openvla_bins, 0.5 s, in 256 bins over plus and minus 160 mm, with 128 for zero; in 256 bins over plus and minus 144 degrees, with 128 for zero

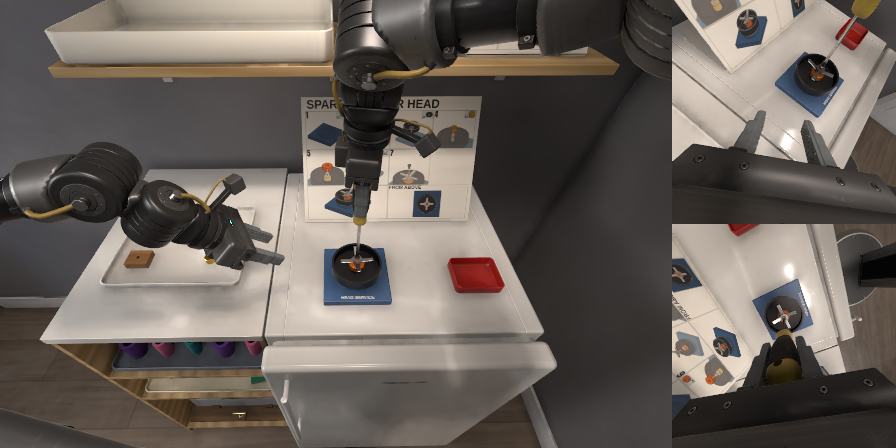R 44 -38 533, 0 69 72, -17 71 -68, 33. L -124 45 596, 59 28 76, 48 63 -61, 50. Base. Head 12 46. Camera 589, 0 -69 -72

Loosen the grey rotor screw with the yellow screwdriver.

128 128 128 128 91 89 0 128 128 128 128 128 128 117 128 128 128 128 128
